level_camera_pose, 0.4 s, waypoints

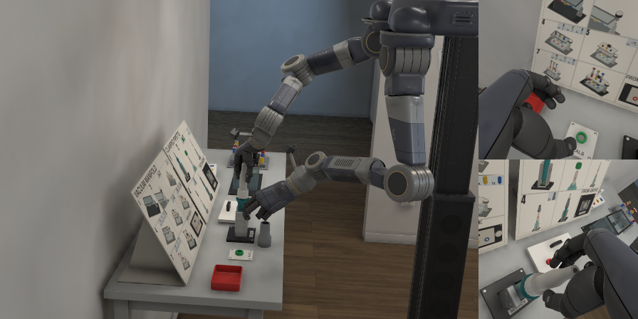R 37 626 1918, 0 100 -1, -46 1 89, 30, tips 15 24 124, 24 69 126, 6 69 125, -10 41 66, -22 39 59. L 72 669 1723, -35 80 49, 81 -1 59, 49, tips 15 -15 124, 24 -79 125, 6 -78 125, -10 -40 66, -21 -39 60. Base. Camera 831, 1 28 96, 100 -3 0
R509657730500600499454501589030t500500500i500500500m500500500r500500500l500500500 L518667681465580549581499559049t500500500i500500500m500500500r500500500l500500500 B500500500

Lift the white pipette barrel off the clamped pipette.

R509656730500600500540500592030
